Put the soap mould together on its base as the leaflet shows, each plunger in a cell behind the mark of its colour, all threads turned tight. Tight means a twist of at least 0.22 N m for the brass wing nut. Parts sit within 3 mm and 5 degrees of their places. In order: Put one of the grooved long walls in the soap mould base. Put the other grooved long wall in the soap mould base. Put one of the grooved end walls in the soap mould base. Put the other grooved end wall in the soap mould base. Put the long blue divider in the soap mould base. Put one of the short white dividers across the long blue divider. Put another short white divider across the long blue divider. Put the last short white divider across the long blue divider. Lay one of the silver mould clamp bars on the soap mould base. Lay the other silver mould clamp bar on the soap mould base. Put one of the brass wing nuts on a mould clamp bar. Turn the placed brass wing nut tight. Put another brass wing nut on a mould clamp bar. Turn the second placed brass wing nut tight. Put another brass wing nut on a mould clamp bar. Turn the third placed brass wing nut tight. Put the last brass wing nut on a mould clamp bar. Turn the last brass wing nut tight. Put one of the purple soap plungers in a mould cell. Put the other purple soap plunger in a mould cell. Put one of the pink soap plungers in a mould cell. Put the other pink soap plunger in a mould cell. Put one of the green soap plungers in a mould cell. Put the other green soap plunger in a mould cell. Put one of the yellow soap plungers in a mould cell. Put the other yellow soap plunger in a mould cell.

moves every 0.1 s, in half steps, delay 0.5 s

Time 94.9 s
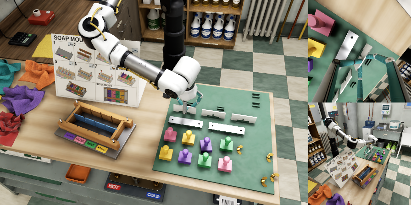C550 R519716422506597522525477594024t500503695i522514700m478514700e437629447

R499448502
R499430502
R500418504
R492414503499496502500
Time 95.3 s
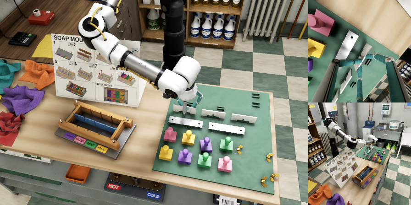C550 R519716422506597522525477594022t500502695i522513700m478513700e437629447

R477416503499490502500
R452430501499480502500
R424446500499470502500
R390464498498458504500
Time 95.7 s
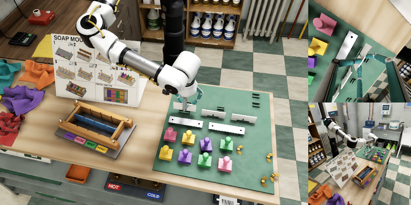C550 R519710421506597522525478594022t500502695i522513700m478513700e436626447

R363480495497448503500
R345488496498442504500
R337494494498438504500
R334496495500436504500
